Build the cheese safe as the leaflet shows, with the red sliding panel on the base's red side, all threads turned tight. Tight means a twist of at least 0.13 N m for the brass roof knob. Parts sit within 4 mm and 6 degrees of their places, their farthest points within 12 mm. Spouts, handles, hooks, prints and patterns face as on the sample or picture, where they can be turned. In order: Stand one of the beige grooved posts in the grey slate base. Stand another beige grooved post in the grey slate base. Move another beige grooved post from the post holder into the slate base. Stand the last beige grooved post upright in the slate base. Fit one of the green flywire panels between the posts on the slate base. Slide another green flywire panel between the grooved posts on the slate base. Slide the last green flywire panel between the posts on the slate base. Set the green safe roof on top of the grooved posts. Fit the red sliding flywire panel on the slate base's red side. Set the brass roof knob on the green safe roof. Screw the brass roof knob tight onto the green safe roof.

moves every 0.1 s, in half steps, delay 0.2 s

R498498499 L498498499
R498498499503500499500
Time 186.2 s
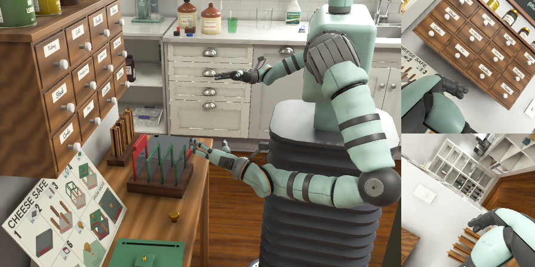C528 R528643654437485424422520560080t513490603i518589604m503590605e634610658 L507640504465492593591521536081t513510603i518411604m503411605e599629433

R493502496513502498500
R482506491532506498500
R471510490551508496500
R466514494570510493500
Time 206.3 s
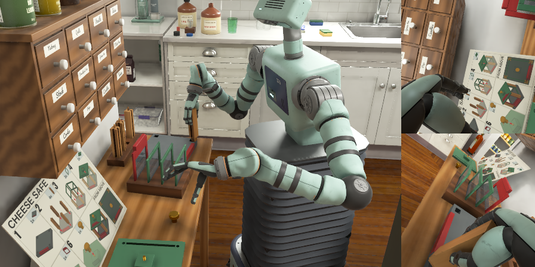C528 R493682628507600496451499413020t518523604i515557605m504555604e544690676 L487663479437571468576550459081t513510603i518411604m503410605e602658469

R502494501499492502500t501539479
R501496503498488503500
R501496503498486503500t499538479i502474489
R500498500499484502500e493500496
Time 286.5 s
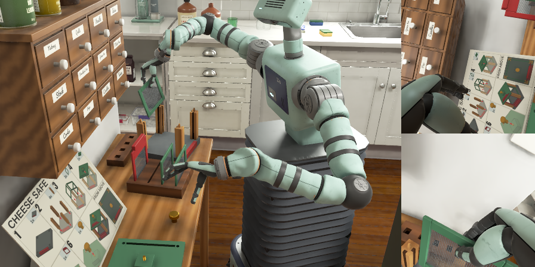C528 R449644630497593465408511537001t513533604i517546606m504546605e511598701 L487663479437571468576550459081t513510603i518411604m503410605e603658469

R502506501
hold
hold
hold
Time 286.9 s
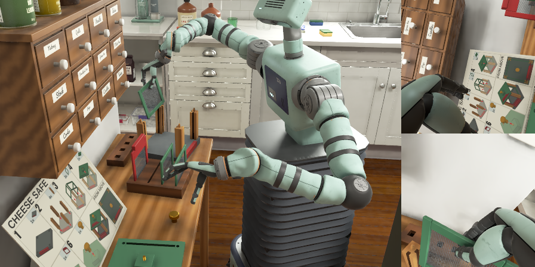C528 R449645630496593463408511537001t513533604i517546606m504546605e512599702 L487663479437571468576550459081t513510603i518411604m503410605e602658469

R502498501500498504500
R502498501498498508500
R504496500496496511500i500487494m500495498
R506496501494494518500
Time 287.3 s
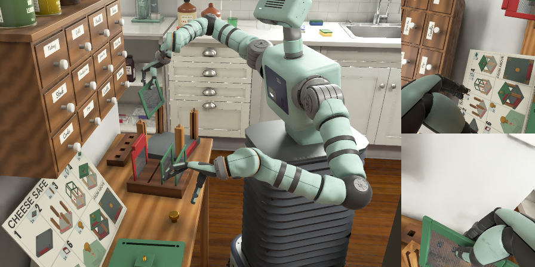C528 R449645630495593463407509536001t513533604i517546606m504546605e512599703 L487663479437571468576550459081t513510603i518411604m503410605e603658469

R505498503493494519500
R503500502493494519500
R503500502494494518500
R504502500496494514500t502517493i499488495
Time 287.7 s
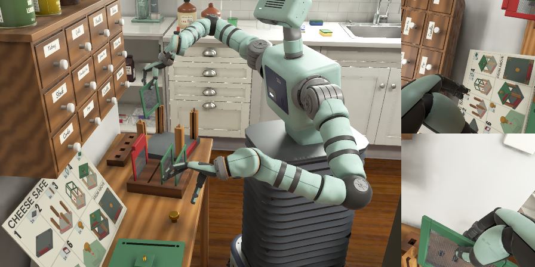C528 R450645630483589458405497531001t513533604i517546605m503546605e516600706 L487663479437571468576550459081t513510603i518411604m503410605e603658469

R504502500497496510500
R504502500
R502500501
hold
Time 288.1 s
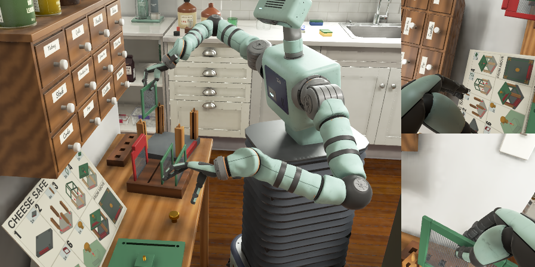C528 R450646630478587455405491529001t513533604i517546606m503546605e518601708 L487663479437571468576550459081t513510603i518411604m503410605e602658469

hold
R502498501
R502502501501502498500
R503508499503504499500
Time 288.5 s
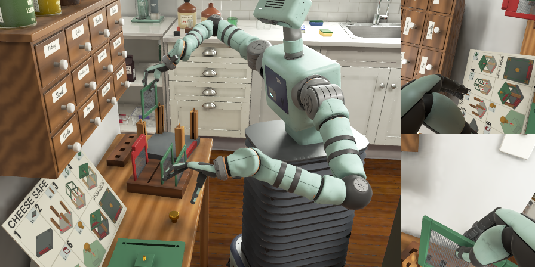C528 R450647630478587455405491529001t513533604i517546606m503546605e518601708 L487663479437571468576550459081t513510603i518411604m503410605e602658469

R503512499503502499500
R502520501501502498500
R502524501
R502526501
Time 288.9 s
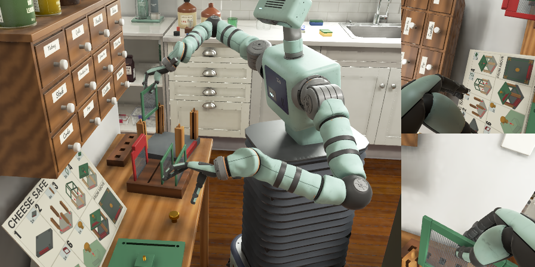C528 R450651630479588457405492531001t513533604i517546606m503546605e516602707 L487663479437571468576550459081t513510603i518411604m503410605e602658469

R502526501
R502520501
R502514501
R502506501
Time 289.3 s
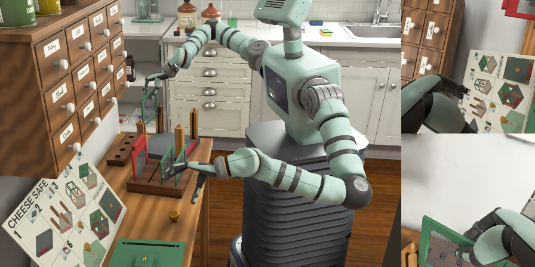C528 R450656630479588457405492531001t513533604i517546606m503546605e515605707 L487663479437571468576550459081t513510603i518411604m503410605e602658469

hold
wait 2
R502498501
R503502502
R504508500
